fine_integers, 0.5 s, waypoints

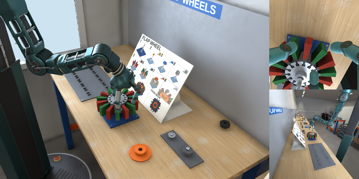R 480 97 137, 0 2 -100, -83 -56 -1, 66, tips 0 -42 152, 36 21 152, -36 21 152. Base. Camera 833 -650 765, -31 77 -56, 93 37 0
48013,9749,13702,-27584,14627,73,6647,0,-4183,15248,3577,2065,15232,-3592,2074,15220,0,0,0

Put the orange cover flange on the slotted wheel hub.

58117,292,11402,-25292,18473,-32,6675,0,-4193,15245,3621,2067,15238,-3614,2063,15213,8,-5,-2
